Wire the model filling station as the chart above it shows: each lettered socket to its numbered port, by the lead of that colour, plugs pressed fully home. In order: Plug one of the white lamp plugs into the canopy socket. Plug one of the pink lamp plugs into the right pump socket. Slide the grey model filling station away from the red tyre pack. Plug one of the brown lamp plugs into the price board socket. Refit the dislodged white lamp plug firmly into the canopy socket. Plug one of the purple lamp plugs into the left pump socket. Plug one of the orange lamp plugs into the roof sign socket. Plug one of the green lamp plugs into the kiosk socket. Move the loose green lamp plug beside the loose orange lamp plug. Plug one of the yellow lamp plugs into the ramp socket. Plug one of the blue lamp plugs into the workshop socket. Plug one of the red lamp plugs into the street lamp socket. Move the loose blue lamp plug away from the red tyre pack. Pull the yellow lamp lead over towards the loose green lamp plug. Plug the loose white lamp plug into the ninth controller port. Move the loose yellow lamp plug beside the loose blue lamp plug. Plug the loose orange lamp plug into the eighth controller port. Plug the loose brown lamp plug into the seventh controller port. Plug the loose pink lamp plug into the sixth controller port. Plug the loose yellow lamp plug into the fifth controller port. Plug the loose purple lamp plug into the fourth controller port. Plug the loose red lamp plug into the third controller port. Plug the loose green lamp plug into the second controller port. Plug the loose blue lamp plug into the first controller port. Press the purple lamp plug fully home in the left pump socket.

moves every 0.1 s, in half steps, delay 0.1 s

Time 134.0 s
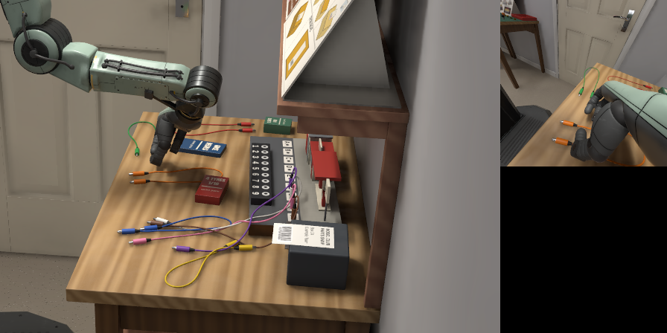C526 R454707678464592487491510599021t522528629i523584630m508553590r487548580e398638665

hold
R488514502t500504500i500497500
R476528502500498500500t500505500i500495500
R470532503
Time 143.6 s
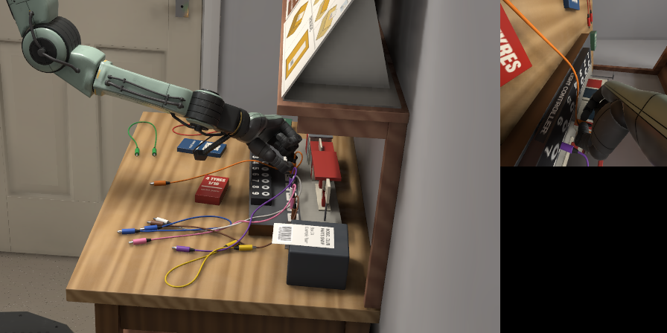C526 R534703668577559475531500595000t522542629i525565632m508553580r486550571e403636664

R498504500m500500501
R498502500
R498502500
R496502500
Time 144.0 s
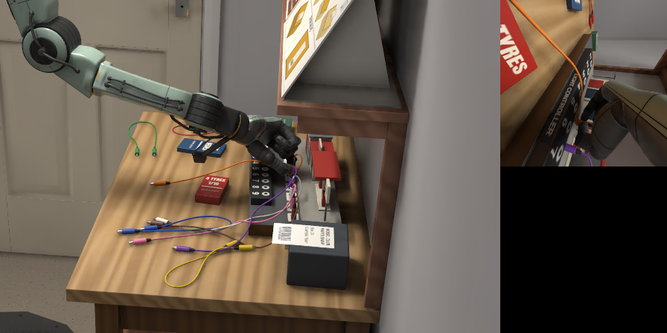C526 R534703668577559475531500595000t522542630i525565632m508553581r486549572e404636664

hold
hold
hold
R498502500t501507497i501493496
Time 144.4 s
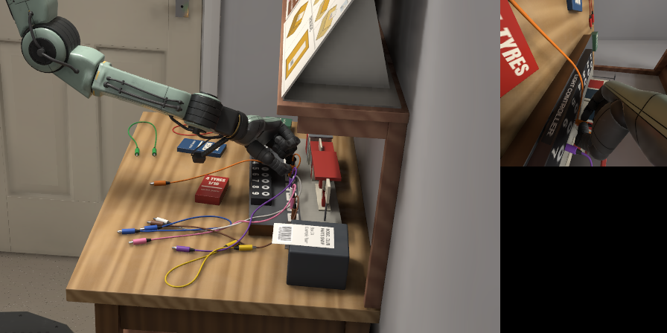C526 R533703668577559475531500595000t522542629i525565632m508553581r486549572e403637664

R496502498t501510496i502490494m500500499r500501499
R496504498t502514493i503486491m500501498r500501498
Rt502516492i503484490m500500497r500501497
R498506500t503518490i504482488m500500497r500501497
